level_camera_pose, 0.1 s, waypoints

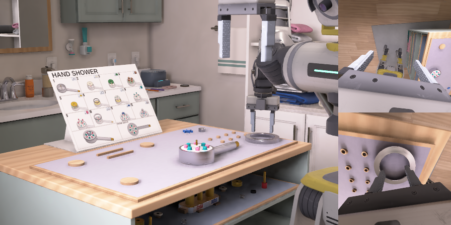R 335 391 1836, 0 100 0, 94 0 -35, 54. L 144 65 999, 0 100 0, -54 0 84, 110. Base. Camera 442, 0 18 98, 100 0 0
R584598709500600500594500465054 L536516500500600500446500584110 B500500500

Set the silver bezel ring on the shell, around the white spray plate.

R584602709
